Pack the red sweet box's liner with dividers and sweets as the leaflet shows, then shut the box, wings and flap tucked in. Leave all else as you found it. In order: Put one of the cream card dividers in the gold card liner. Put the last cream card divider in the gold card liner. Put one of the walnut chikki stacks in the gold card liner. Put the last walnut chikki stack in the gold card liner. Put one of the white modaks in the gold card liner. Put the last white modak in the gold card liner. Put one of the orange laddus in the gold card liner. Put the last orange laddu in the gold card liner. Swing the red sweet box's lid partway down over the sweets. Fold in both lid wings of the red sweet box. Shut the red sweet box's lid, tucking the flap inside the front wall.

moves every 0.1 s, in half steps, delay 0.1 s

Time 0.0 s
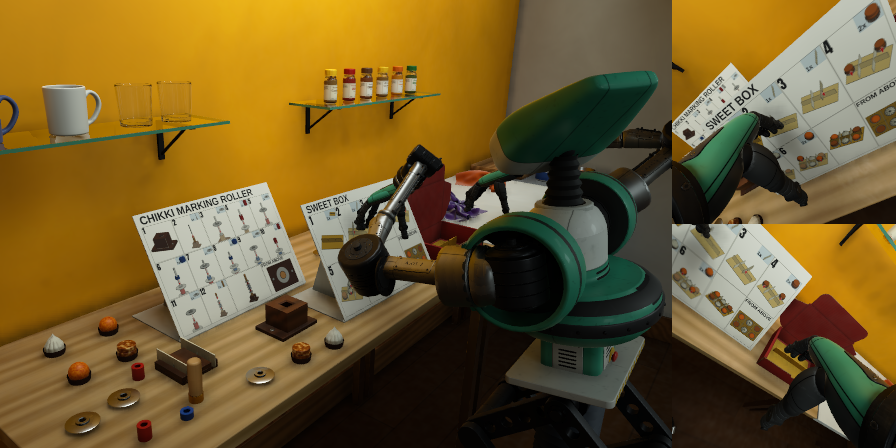C518 R609614621500600500421500561096t515488623i521606624m504606625r487607622l472604602e701553568 L534616584501600500579499439096t515512623i521394624m504394625r487393622l472396602e518606500

hold
R500496500 L500494500
R502484498e509500506 L500484498e510498502
R502470498e514492511 L502470498e518490502
R502458498e514478513 L502458498e523476498
R502452498e511472514 L502450498502500502500e520468500
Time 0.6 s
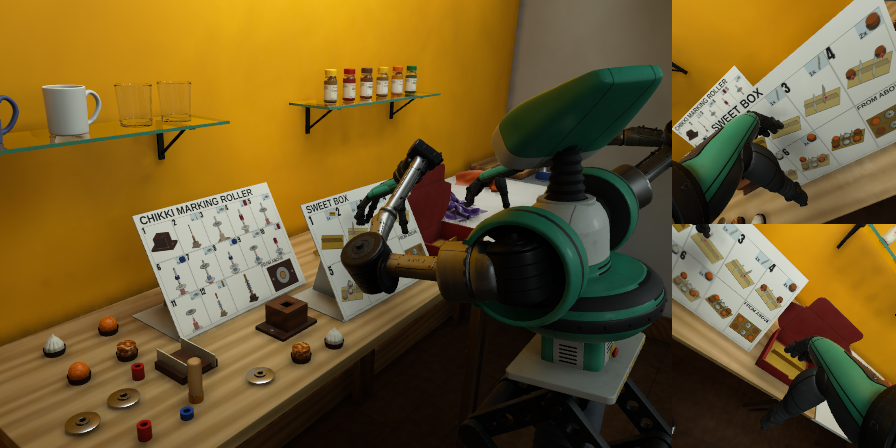C518 R609610621500600500421500561096t515488623i521606624m504606625r487607622l472604602e703553568 L534611584501600500579499439096t515512623i521394624m504394625r487393622l472396602e520605501

R500446498502500500500e510472512 L500446498e520464502
R498450500e508470510 L500452500e518464500
R498456500e506466509 L500458500e516464499
R500462500e506464509 L500462500e515466497
R500460500e506464509 L500460500e515464497
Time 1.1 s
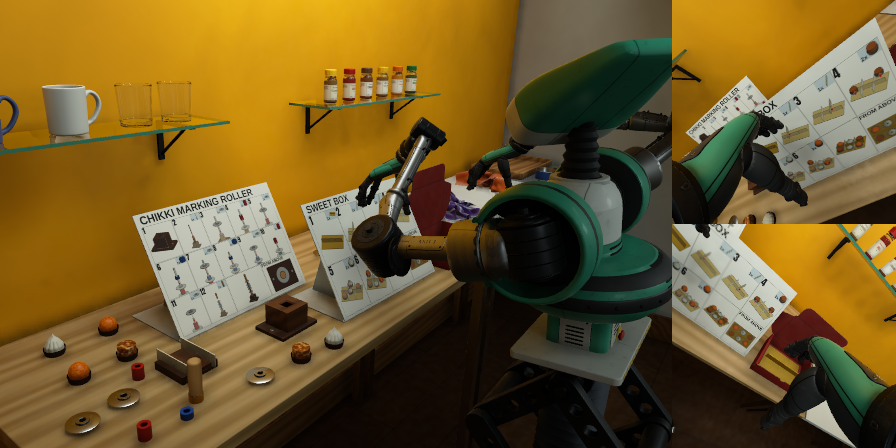C518 R609598621500600501421500561096t515488623i521606624m504606625r487607622l472604602e705545571 L535599584500600500579500439096t515512623i521394624m504394625r487393622l472396602e525596501

R500458500e504464509 L500458500e515462497
R500458500e504464509 L500458500e513462496
R500460500498500500500e504462509 L500460500e513464496
R500460500e503462507 L498460500e515462499
R498458500e503462507 L498460500e513464498
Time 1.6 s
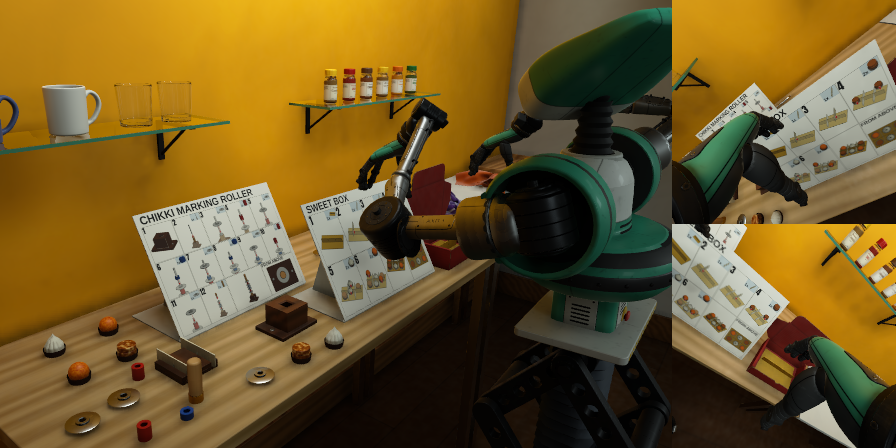C518 R609586621500600500421500561096t515488623i521606624m504606625r487607622l472604602e706534574 L535587584500600500579500439096t515512623i521394624m504394625r487393622l472396602e529584500

R500460500e503464507 L500462500e513464498
R500458500e503462507 L500458500498500500500e514462501
R500458500e503460507 L500458500e516464501
R500458500e501458506 L500458500e516466501
R500464500e501458506 L500464500e515470499
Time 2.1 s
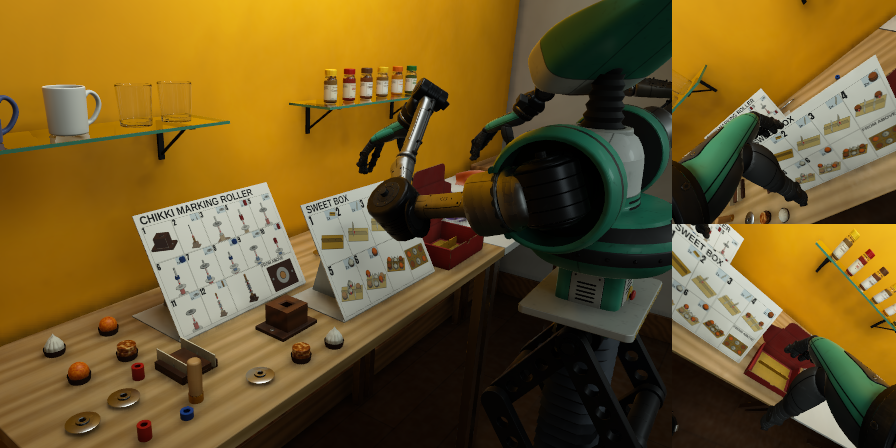C518 R609576621500600500421500561096t515488623i521606624m504606625r487607622l472604602e707526576 L534578584500600500579500439096t515512623i521394624m504394625r487393622l472396602e532577500

R498474500e501462506 L500474500e515478497
R498486500 L498486500e514494501
hold
hold
hold
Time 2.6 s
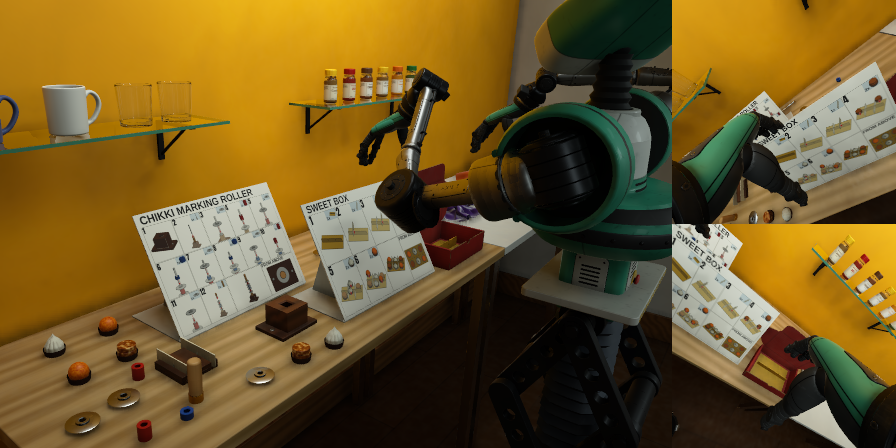C518 R609572621500600500421500561096t515488623i521606624m504606625r487607622l472604602e707519577 L534574584500600499579499439096t515512623i521394624m504394625r487393622l472396602e535573500

L500496500
hold
R495500493500494502500 L497500485502506500500
R485502483500482502500 L491502462504518501500e466510457
R471506472499470504500 L482506435504530501500e439510419
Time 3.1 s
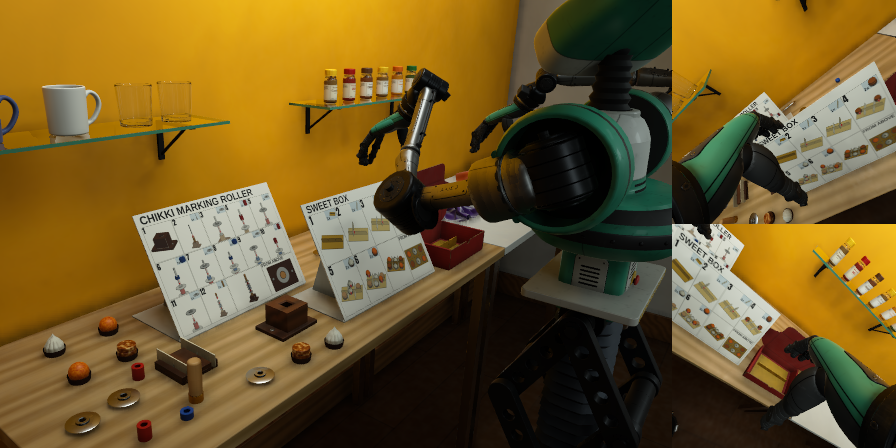C518 R608572620499600500418500557096t515488623i521606624m504606625r487607622l472604602e707520577 L534574581500600501576501435096t515512623i521394624m504394625r487393622l472396602e532574497

R461508462501462506500 L476508414506538501500e434516393
R458512457500456508500 L475514399506544501500e446532379
R456516455500452508500 L474514395506548501500
R458516457500452508500 L474514395506550501500
R458516457500452508500 L474514397506548501500
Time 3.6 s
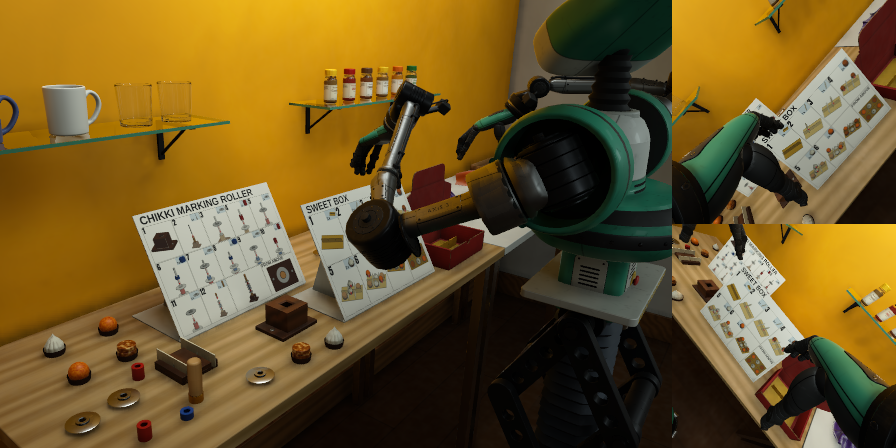C518 R598575610494600499403495525096t515488623i521606624m504606625r487607622l472604602e705526583 L528576560499600506550506413096t515512623i521394624m504394625r487393622l472396602e521580473

R457516459500454508500 L474516397506548501500
R456516457498454508500 L474516395504548501500
R456516457498454508500 L474514395504550501500
R456516457500452508500 L474514395506550501500
R455518458500452508500 L474514397506548501500e536498389
